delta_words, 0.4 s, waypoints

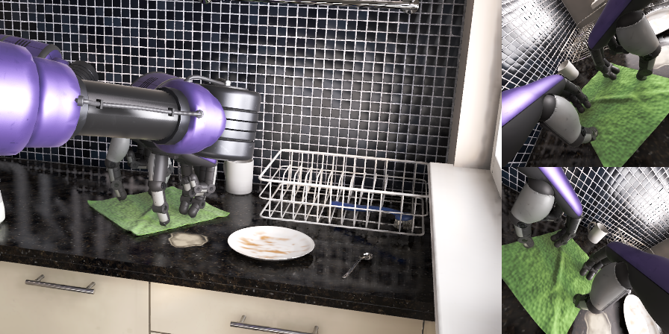R -165 586 1632, 0 100 0, 59 0 81, 62, tips 26 38 217, 42 126 220, 11 126 219, -17 70 116, -37 69 104. L -285 586 1786, 0 100 0, -93 0 -37, 62, tips 26 -38 217, 42 -126 219, 11 -126 219, -18 -70 116, -37 -68 104. Camera 614, 1 27 96, 100 -4 0

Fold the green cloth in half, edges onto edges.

R down 2 tipaway 0 close 11t500506500i500494500m500496500r500500500l500500500 L right 1 down 1 tipaway 0 close 9t500495500i499506501m500504500r500500500l500500500
